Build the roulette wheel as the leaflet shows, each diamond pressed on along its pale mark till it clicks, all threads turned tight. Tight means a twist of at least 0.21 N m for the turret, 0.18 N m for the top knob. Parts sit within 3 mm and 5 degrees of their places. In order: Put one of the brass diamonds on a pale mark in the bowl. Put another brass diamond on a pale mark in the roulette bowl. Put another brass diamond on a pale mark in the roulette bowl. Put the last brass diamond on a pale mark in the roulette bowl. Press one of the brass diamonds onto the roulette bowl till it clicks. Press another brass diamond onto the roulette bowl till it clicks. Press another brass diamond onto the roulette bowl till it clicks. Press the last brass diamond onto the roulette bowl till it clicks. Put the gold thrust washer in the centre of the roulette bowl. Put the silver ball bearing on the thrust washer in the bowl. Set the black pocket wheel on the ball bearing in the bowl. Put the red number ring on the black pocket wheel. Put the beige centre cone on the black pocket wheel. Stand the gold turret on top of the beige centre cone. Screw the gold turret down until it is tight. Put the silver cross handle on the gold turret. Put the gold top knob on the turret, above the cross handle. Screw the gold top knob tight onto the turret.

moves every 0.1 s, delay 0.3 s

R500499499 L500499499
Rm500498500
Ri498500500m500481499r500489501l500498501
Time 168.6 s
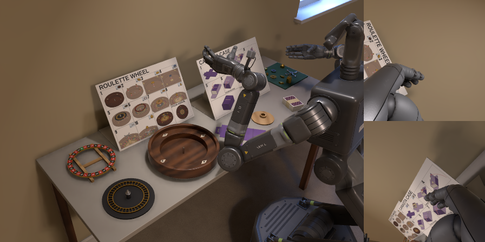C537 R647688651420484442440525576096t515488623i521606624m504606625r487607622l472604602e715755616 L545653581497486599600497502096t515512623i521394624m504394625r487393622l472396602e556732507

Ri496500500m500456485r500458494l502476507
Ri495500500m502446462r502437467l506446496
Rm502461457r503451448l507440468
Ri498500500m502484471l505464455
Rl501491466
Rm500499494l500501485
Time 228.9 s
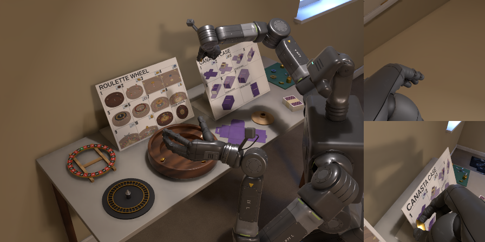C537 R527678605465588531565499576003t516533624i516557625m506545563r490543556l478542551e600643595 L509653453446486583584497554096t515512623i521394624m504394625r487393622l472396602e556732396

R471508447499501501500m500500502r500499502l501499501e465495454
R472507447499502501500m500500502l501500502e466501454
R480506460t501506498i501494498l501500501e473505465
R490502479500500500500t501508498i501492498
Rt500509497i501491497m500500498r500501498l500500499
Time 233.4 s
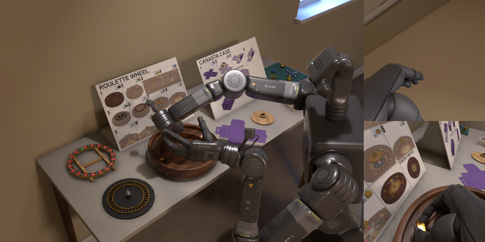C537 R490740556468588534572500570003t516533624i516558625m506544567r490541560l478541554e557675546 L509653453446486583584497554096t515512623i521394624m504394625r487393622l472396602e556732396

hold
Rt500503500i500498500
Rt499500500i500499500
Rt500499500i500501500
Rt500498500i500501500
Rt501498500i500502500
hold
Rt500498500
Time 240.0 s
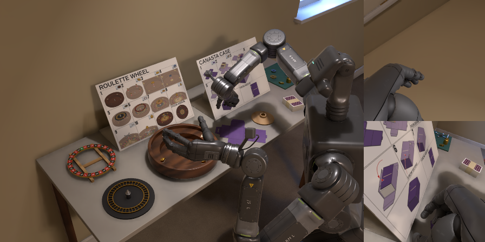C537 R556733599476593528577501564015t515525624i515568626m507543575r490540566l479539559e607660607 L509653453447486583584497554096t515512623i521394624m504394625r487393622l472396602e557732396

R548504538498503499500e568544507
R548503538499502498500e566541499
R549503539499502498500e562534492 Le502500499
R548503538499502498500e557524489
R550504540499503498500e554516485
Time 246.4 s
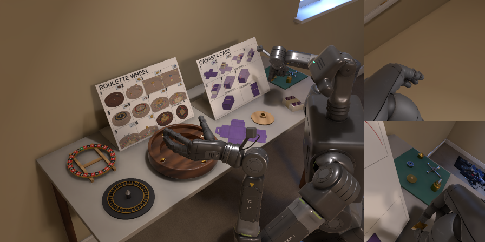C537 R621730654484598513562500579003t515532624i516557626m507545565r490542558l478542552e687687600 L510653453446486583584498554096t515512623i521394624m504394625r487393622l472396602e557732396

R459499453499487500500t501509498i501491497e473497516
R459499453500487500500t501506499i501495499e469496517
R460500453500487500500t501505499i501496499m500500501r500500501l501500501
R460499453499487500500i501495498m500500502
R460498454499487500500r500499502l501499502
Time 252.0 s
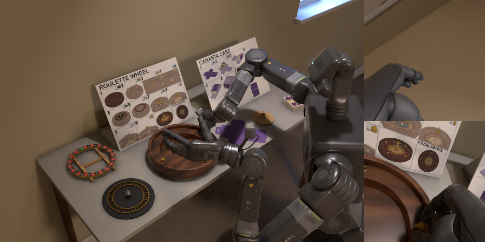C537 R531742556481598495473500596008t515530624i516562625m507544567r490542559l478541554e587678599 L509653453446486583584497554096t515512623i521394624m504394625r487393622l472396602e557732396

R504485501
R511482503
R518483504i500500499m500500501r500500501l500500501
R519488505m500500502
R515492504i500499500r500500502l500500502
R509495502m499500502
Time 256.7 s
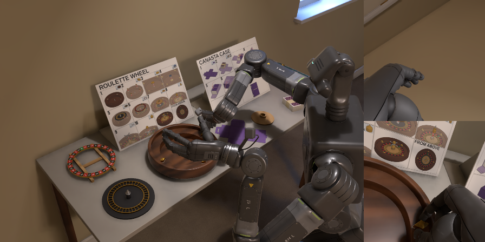C537 R531742556480598496478500598006t515531624i516562626m507544566r491540558l478539553e586679598 L509653453446486583584497554096t515512623i521394624m504394625r487393622l472396602e557732396

hold
R501498501i499503501
R501494501
R502488501i499503501e502491501
R507483502
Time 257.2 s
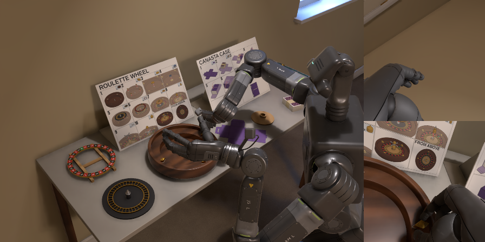C537 R531742556480598496478500597008t515531624i515563625m507544566r491540558l478539553e586679598 L509653453446486583584497554096t515512623i521394624m504394625r487393622l472396602e557732396

R515483503i500501500m500500502r500500501l500500501
R519486504i500499499m500500504r500500503
R518490503m500500505r500500503l500501504
R512493502t500499500m499500505l500500504
R506497501i500499500m499499503r500500502
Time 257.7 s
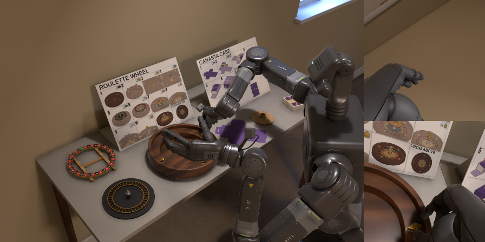C537 R533737556480598496478500598009t515530624i515566626m507544566r491540558l478539553e588675599 L509653453447486583584497554096t515512623i521394624m504394625r487393622l472396602e557732396

Rm500500502r500500502
Rm500500502l501500502
Rr499500502
hold
R495502498500497500500r500500502l500500501
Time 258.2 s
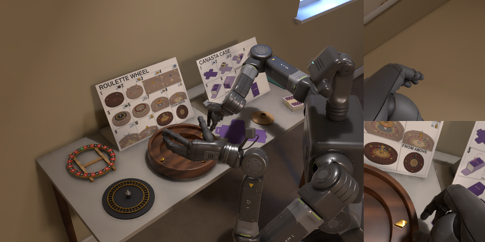C537 R538734558480598496478500598009t515530624i515565625m506543572r491540563l478539557e592674601 L509653453446486583584497554096t515512623i521394624m504394625r487393622l472396602e557732396

R488505497500494500500
R484509496500493500500
R485510496500493501500r500501501
R490510497500495501500
R495508499
R499508499
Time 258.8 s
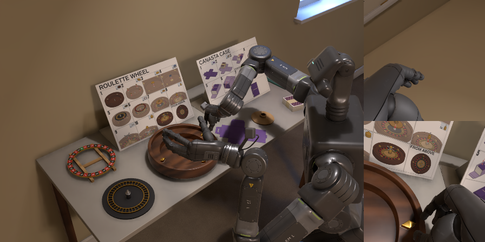C537 R534736557481598495472500596009t515529624i515565625m506543574r490540565l479539560e590675600 L509653453446486583584497554096t515512623i521394624m504394625r487393622l472396602e557732396

R500507500
R501505500
hold
hold
hold
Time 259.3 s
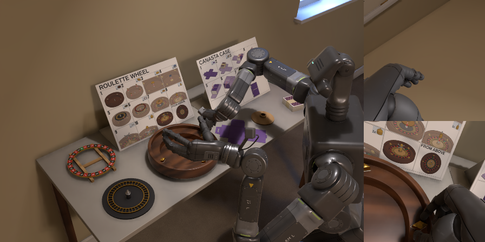C537 R531741556480598494468500595009t515529624i515565625m506543574r490540566l479539560e589677600 L509653453446486583584497554096t515512623i521394624m504394625r487393622l472396602e557732396

Rt500504500i500496500
hold
Rt500504500i500495500
Rt500503500i500495500
Rt500503500i500500499
Rt500501500i500497499
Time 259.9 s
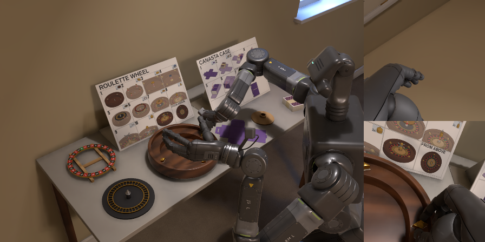C537 R531742556480598494468500595004t515533624i515561625m506543574r490540566l479539560e589678600 L509653453446486583584497554096t515512623i521394624m504394625r487393622l472396602e557732396

Rt501505499i501493498m500500499r500500499l500500499
Rt501509497i502488497m500500497r500500497l501500497
R500499499500501500500t501510496i502488496m500500497
R501499499500504500500t501511496i502488496m500500497r500500497l501500497
R501499499500507500500m500500497r500500497
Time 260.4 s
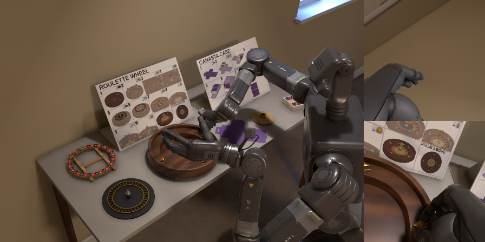C537 R531742556480598494468500595002t515534624i516560625m506543573r490540566l479539559e589678600 L509653453446486583584497554096t515512623i521394624m504394625r487393622l472396602e557732396

R501499499500507500500m500500497l500500498
R501499499500506500500m500500497r500500497l500500498
R501498499
Rt502510497m500500497r499500497l500501498
hold
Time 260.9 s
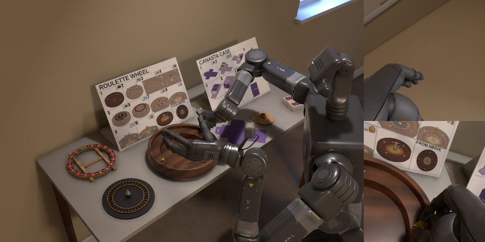C537 R531742556480598495476500597001t515535624i516559625m506543568r491540561l479539555e587678598 L509653453446486583584497554096t515512623i521394624m504394625r487393622l472396602e557732396

Rm500500497r500501498l500501498
Rt501508498i501491497r500501499
Rt500503499i500497499m500500501r500500501l500500501
Rt500499500i500501500
Ri500501500
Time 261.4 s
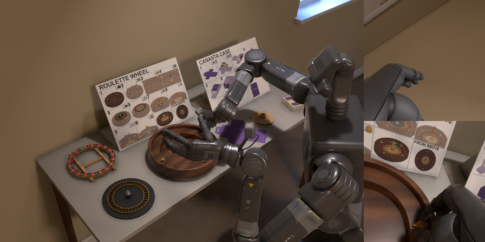C537 R531742556480598496478500597001t515535624i516559625m507544564r490541557l479540552e587678598 L509653453446486583584497554096t515512623i521394624m504394625r487393622l472396602e557732396

Rt500498500i500501500
Rt500497500i500502500
Rt500498500
hold
hold
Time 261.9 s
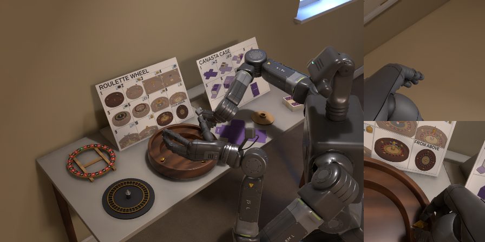C537 R531742556480598496477500597005t515533624i515562626m507544566r490540559l478540553e587678598 L509653453446486583584497554096t515512623i521394624m504394625r487393622l472396602e557732396

hold
R501497500i499501499
R501491500
R503484501
R511482502i500501500m500500502r500500502l500500501
R518484504t500499500m500500505r500500504l500500503
R519488504i500500501r500500504l500500503
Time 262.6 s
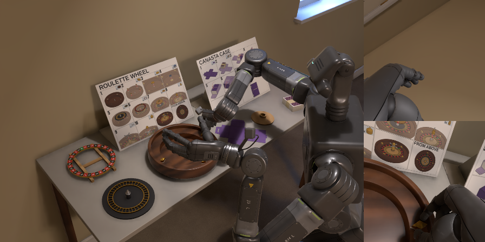C537 R531740556480598496477500597007t515531624i515563625m507544566r490540559l478540553e587678598 L509653453446486583584497554096t515512623i521394624m504394625r487393622l472396602e557732396

R515492504t500498501m500500505r500500504l500500503
R510496502m500499503r500500502
Rm500500502r500500502l500500502
Rm499501502r500500502
Rl501500501
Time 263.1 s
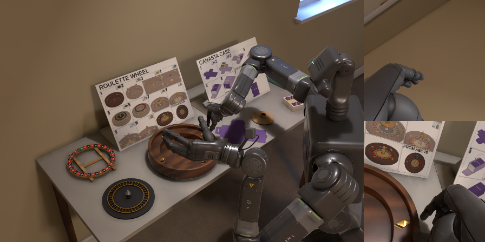C537 R538734558480598496477500597009t515530624i515564626m507543572r490540564l478540557e591675601 L509653453447486583584497554096t515512623i521394624m504394625r487393622l472396602e557732396

Rl501499501
Rt505502500i500502500m500500501
Rt528514496i499525500m500502517r500499505l500499502
Rt546532484i502550492m498527545r498509534l499500516
Rt544548468i507566477m496579543r494552553l493521540
Rt518554458i508546478m499604506r493596529l483565535
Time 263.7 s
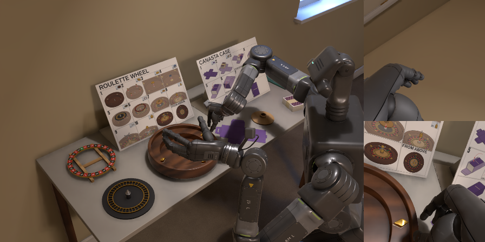C537 R538734557480598496477500597009t516530625i515564626m506544574r490540566l479539559e592675602 L509653453446486583584497554096t515512623i521394624m504394625r487393622l472396602e557732396

Rt495544463i508523484r495586498l480579507
Rt487526480i506508493l486556485
Rt494508494i502500500m501506495r500512491
Rt497494506i495478517m500478515r500494504l499503497
Rt494479513i491445526m499430519r502456517l502484511
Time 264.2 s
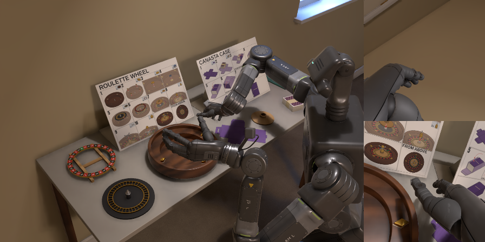C537 R538734557480598496477500597032t566593581i523636604m504645610r483627613l462599602e592675602 L509653453446486583584497554096t515512623i521394624m504394625r487393622l472396602e557732396

Rt483466512i493423519m501402485r505415496l512441512
Rt468459502i498437505m502424456r507418459l518424481
Rt466458496i501464497m503467458r505454447l515444460
Rt469458495i500485497r502489467l509481464
Rt472459492i499491498m500498493l503498485
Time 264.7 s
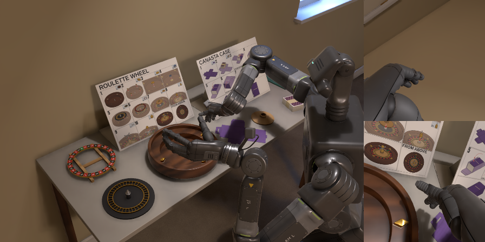C537 R538734557480598496477500597000t557589586i517585628m503576620r485586619l463594602e592675602 L509653453446486583584497554096t515512623i521394624m504394625r487393622l472396602e557732396

Rt474460492m500500495r500500497l501500495
R499499499502500500500t474459491i499492498e495495496
R497500498505500499500i498494498e488490490
R493500496510501499500t492471495i498498499
R490501494514501499500t494487500e470487473
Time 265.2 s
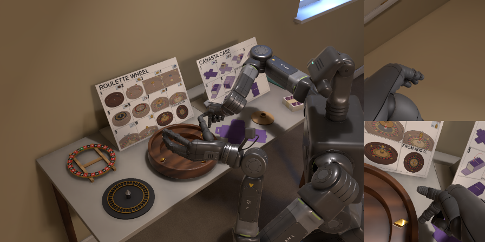C537 R538734557480598496477500597000t539589597i516555627m506543576r490540567l478538561e592675602 L509653453446486583584497554096t515512623i521394624m504394625r487393622l472396602e557732396

R488502493517501499500t496497499e466484467
R488502493517501498500t497497498e467481463
R490502494515501498500t498498498i499499500e472485465
R493501496512501499500t498498499e479489471
R497501498507501500500t498500500e488495483
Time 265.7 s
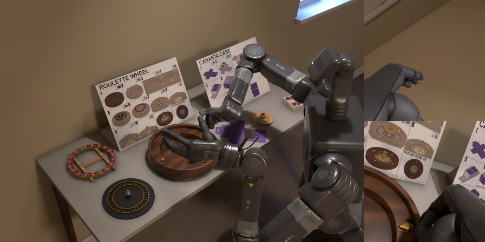C537 R535735556482597513478483596000t526545582i517549625m506544575r490540566l478538560e581669592 L509653453446486583584497554096t515512623i521394624m504394625r487393622l472396602e556732396

hold
R500499500501500500500
Ri499501500
Rt499500500i500501500
R502500501
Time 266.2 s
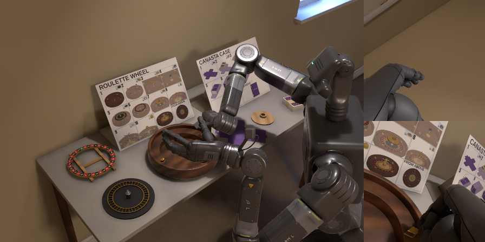C537 R531736555483594530479467592000t522544580i517547624m506544575r490540566l478538560e573665581 L509653453446486583584497554096t515512623i521394624m504394625r487393622l472396602e556732396

R502505501e499501499
R502510502i500502501e497500495
R501512501e496499494
R500510501e496498493
R501506500e497500495
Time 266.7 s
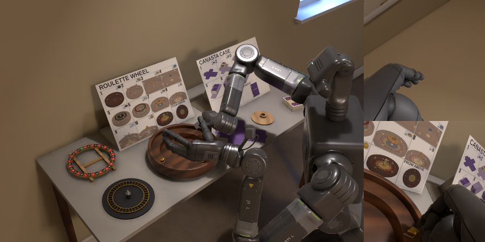C537 R531736555484594530479467592000t521544580i518546624m506544575r490540566l478538560e573665581 L509653453446486583584497554096t515512623i521394624m504394625r487393622l472396602e556732396

R501502500e498500496
hold
hold
R501504501
R501507501i499499500
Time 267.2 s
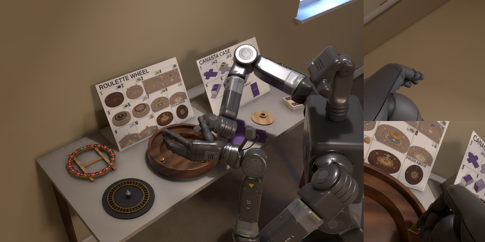C537 R531740555483594530479467592000t521544580i518548625m506544575r490540566l478538560e571664578 L509653453446486583584497554096t515512623i521394624m504394625r487393622l472396602e556732396

R501509501
R502512501
R502514501
R502516502i500498499
hold
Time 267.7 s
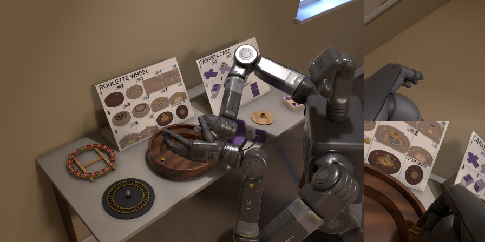C537 R531740555483594531480466592000t521544580i517549625m506544575r490540566l478538560e571664578 L509653453447486583584497554096t515512623i521394624m504394625r487393622l472396602e557732396

R501515503i500497499
R501511503i501494498
R502507503i501494498
R502504502i500496499
R502501501i500496499
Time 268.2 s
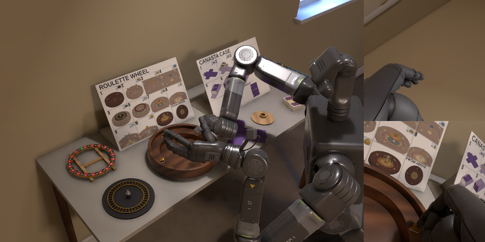C537 R531741555482593532480465592000t521544580i517550625m506544575r490540566l478538560e570665578 L510653452447486583584497554096t515512623i521394624m504394625r487393622l472396602e557732396

hold
hold
R502501500
hold
hold
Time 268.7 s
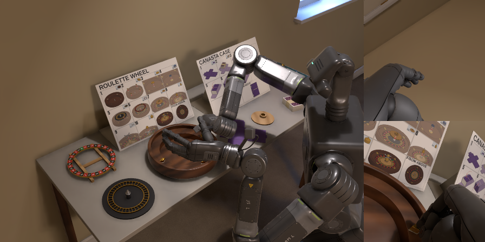C537 R531740556483594530479466592000t521544580i517548624m506544575r490540566l478538560e571664578 L509653453446486583584497554096t515512623i521394624m504394625r487393622l472396602e556732396

R502494498i500498499
R502488493500498499500
R501486479500495500500e495483485
R500491465500491500500i500501501e488483471
R500496454500488500500i500502501e484488464
R500498449500487500500e484489461
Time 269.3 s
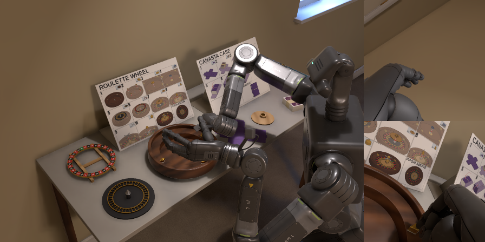C537 R531738554483594530478467592000t521544580i518545623m506544575r490540566l478538560e571663578 L509653453446486583584497554096t515512623i521394624m504394625r487393622l472396602e556732396

R500498448499487500500e487488458
R500498449499486500500
R500498453500487500500
R500499459500489500500
R500499468499492500500
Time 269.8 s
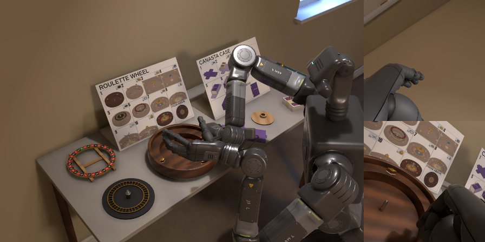C537 R531736531477594526460467586000t521544580i518548624m506544575r490540566l478538560e565656561 L509653453446486583584497554096t515512623i521394624m504394625r487393622l472396602e556732396

R501499478499494500500
R501498489
R501499496500498500500
hold
R501499501
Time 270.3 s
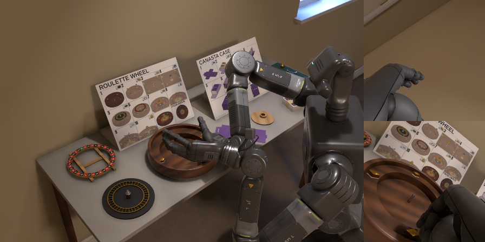C537 R530736514474594522447467578000t521544580i518548624m506544575r490540566l478538560e561656548 L509653453446486583584497554096t515512623i521394624m504394625r487393622l472396602e556732396

hold
hold
hold
R501499502
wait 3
R502505501
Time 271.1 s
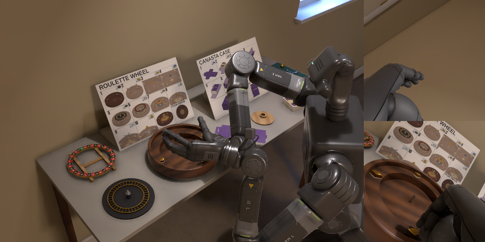C537 R530736513474594522447467578000t521544580i518548624m506544575r490540566l478538560e561656547 L509653453446486583584497554096t515512623i521394624m504394625r487393622l472396602e556732396

R503511501
R503514501
R501511501
R501506501
hold
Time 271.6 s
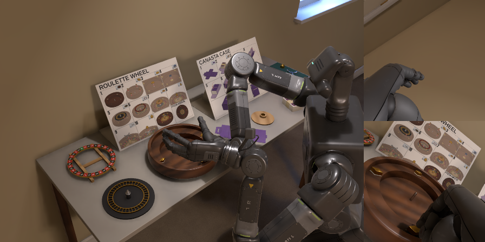C537 R531739514474594522446467578000t521544580i518548624m506544575r490540566l478538560e561657547 L509653453446486583584497554096t515512623i521394624m504394625r487393622l472396602e556732396

hold
Ri499500500
hold
R501504501
R501506501
R501509502
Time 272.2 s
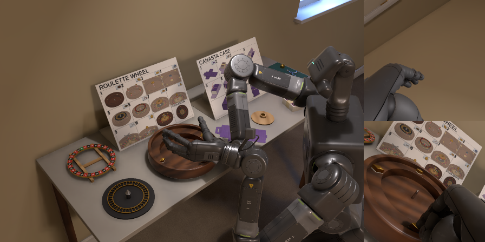C537 R531740514473594522447467578000t521544580i517548625m506544575r490540566l478538560e560659547 L509653453446486583584497554096t515512623i521394624m504394625r487393622l472396602e557732396

R501511502
R501513502
R501515502
R501516502
R501516502
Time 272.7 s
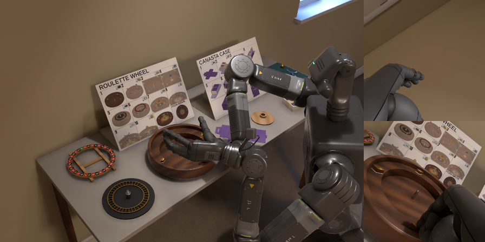C537 R531740514473594522447466578000t521544580i517548625m506544575r490540566l478538560e560659546 L509653453447486583584497554096t515512623i521394624m504394625r487393622l472396602e557732396

R501514502
R501509503
R500505503
R500502503i500498499
R501501502i500498499
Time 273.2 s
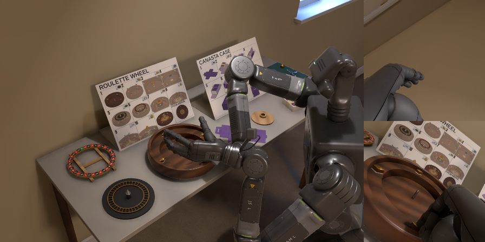C537 R531741513472593523447465578000t521544580i517549625m506544575r490540566l478538560e560660546 L510653453447486583584497554096t515512623i521394624m504394625r487393622l472396602e557732396

hold
Ri499500500
Ri500501500
hold
R501500501i500501500
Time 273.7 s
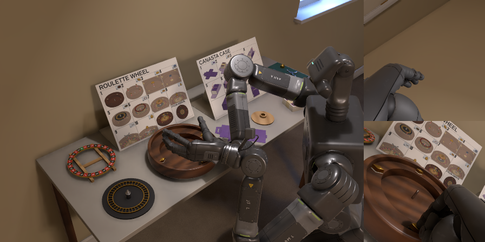C537 R531740514473594522447467578000t521544580i517548624m506544575r490540566l478538560e560659547 L509653453446486583584497554096t515512623i521394624m504394625r487393622l472396602e556732396

R498494501i500498500
R493488501i499503501
R480487502i500498500
R467492502500499500500
R456497502
R451498502i500501500
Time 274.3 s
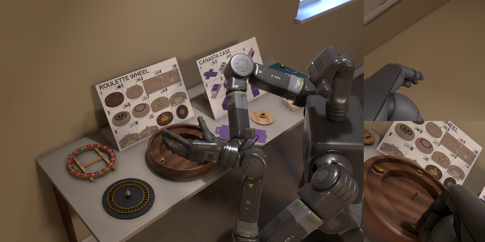C537 R529739514474594522446467578000t521544580i517549625m506544575r490540566l478538560e561658547 L509653453446486583584497554096t515512623i521394624m504394625r487393622l472396602e556732396

R449498502500498501500
R449498502e495518500
R453498502i500498500e494521498
R459499502e495518495
R469498501500499501500i500499500e496515495
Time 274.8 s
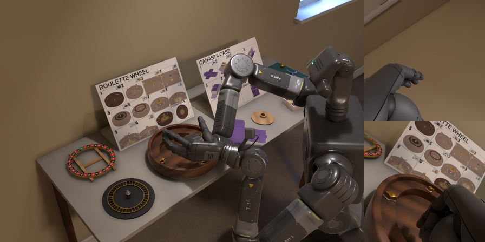C537 R509737514474594522445467577000t521544580i517548624m506544575r490540566l478538560e560658546 L509653453446486583584497554096t515512623i521394624m504394625r487393622l472396602e556732396

R478498500i500501501e497516499
R490499501
hold
hold
hold
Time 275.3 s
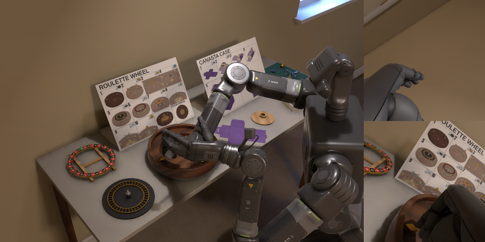C537 R490736515474594521444467576000t521544580i517547624m506544575r490540566l478538560e558667545 L509653453446486583584497554096t515512623i521394624m504394625r487393622l472396602e556732396

R501505500499499500500
R501510500
R501513501
R501510501
R501506500
